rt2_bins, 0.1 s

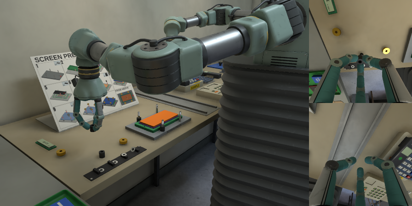R 541 -212 920, 0 0 -100, -24 -97 0, 25, tips 0 -20 147, 18 10 147, -18 10 146. L 502 433 900, 0 1 -100, 20 -98 0, 13, tips 0 14 147, 13 -7 147, -13 -7 147. Base. Camera -4 975 1229, 45 -83 -34, -88 -48 0

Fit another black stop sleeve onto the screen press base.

0 128 128 128 128 128 128 210 128 128 128 128 128 128 128 128 128 120 111 128 128 128 128 255 128 128 128 128 128 128 128 128 128 128 128 128
